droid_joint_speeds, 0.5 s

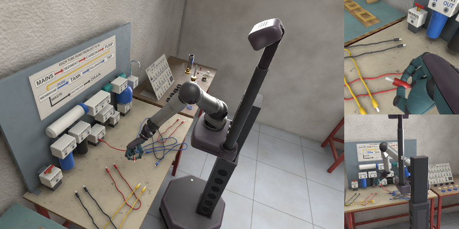R joints -62 53 -34 116 -52 -48 90, 401 346 163, -28 41 -86, 88 48 -6, 1, tips 18 36 105, 18 57 107, 6 45 63, -10 42 56, -22 42 51. Torso joints 778. Base. Camera 40 1081 1161, 20 -76 -62, -92 -36 14

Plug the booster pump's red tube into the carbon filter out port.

[0.29, -0.50, 0.44, -0.18, -0.57, 1.17, 1.21, 1.00, 0.002, 0.016, -0.019, 0.004, -0.014, -0.017, 0.000, 0.000, 0.000, 0.000, 0.000, 0.000, 0.000, 0.000, 0.000, 0.001, 0.000, 0.000, 0.000]
